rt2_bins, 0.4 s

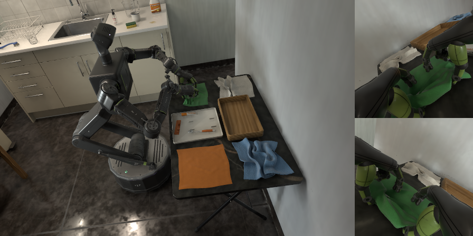R 486 -12 29, 12 28 -95, 96 23 19, 56, tips 15 11 125, 24 82 125, 6 82 125, -10 40 66, -21 39 59. L 482 79 26, 11 -29 -95, -96 23 -18, 56, tips 15 -11 125, 24 -82 125, 7 -82 125, -10 -40 66, -22 -39 59. Base. Camera 547 -1335 1029, -10 74 -66, 99 0 -15

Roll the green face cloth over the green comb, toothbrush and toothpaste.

0 131 127 137 129 162 128 107 128 128 128 128 128 128 128 128 128 128 128 128 128 128 128 131 129 138 128 162 128 105 128 128 128 128 128 128 128 128 128 128 128 128 128 128 128 128 128 128
